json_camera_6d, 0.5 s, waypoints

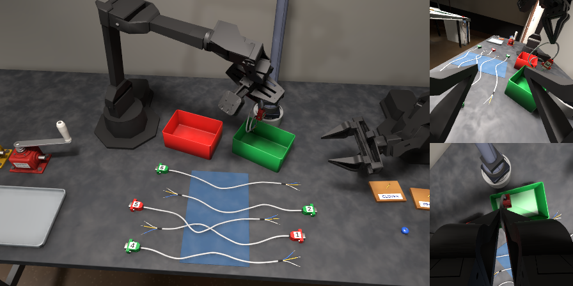R 113 -115 840, 16 35 92, 76 56 -34, 2. L 289 15 784, -99 13 6, -8 -85 52, 66. Camera 1561, 1 -65 -76
{"right": {"position": [0.113, -0.115, 0.840], "rotation": [0.635, -0.753, 0.172, 0.756, 0.558, -0.342], "gripper": 0.002}, "left": {"position": [0.289, 0.015, 0.784], "rotation": [-0.120, -0.513, -0.850, -0.079, -0.848, 0.523], "gripper": 0.066}}

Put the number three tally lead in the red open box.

{"right": {"position": [0.018, -0.129, 0.831], "rotation": [0.531, -0.819, 0.217, 0.838, 0.469, -0.281], "gripper": 0.000}, "left": {"position": [0.289, 0.015, 0.784], "rotation": [-0.120, -0.513, -0.850, -0.080, -0.849, 0.523], "gripper": 0.066}}
